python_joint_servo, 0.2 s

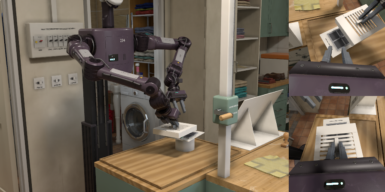R joints 71 19 -89 57 -56 30 -154, 553 29 168, -16 70 -70, 98 22 0, 11. L joints 78 74 -118 129 -8 -35 -91, 451 182 190, 63 -28 -72, -38 -92 2, 28. Torso joints 915. Base. Camera 1708 -1192 648, -74 65 -20, 66 75 -2
right.servo_j([1.232, 0.331, -1.549, 0.991, -0.979, 0.515, -2.682])
right.gripper.move(0.011)
left.servo_j([1.366, 1.300, -2.068, 2.253, -0.146, -0.619, -1.597])
left.gripper.move(0.028)
torso.move(0.915)
base.move(0.000, 0.000, 0.000)

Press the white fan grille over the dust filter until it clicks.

right.servo_j([1.216, 0.239, -1.541, 0.972, -0.946, 0.468, -2.619])
right.gripper.move(0.000)
